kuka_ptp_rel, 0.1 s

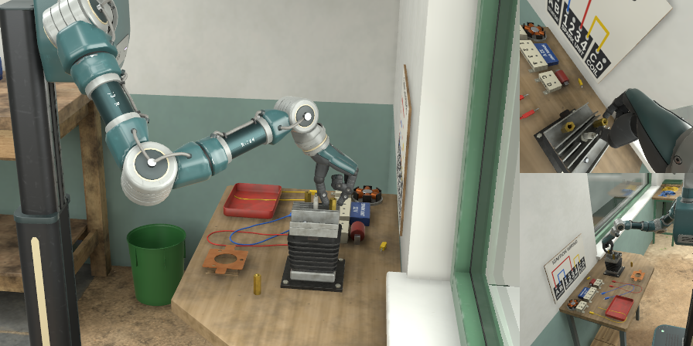R joints 30 33 -34 98 35 -73 17, 574 -141 182, -6 -1 -100, 95 29 -6, 7, tips 16 31 124, 15 63 125, 7 43 65, -10 43 58, -22 42 53. Torso joints 876. Base. Camera 474 -1678 829, -3 93 -36, 100 4 0

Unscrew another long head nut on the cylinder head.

PTP_REL {A1 -0.17, A2 -3.56, A3 0.34, A4 -0.16, A5 -8.06, A6 -6.34, A7 11.13}
SET_ring({ring_x 0.0, ring_y -2.1, ring_z 3.7})
SET_little({little_x -0.1, little_y 0.9, little_z 2.5})
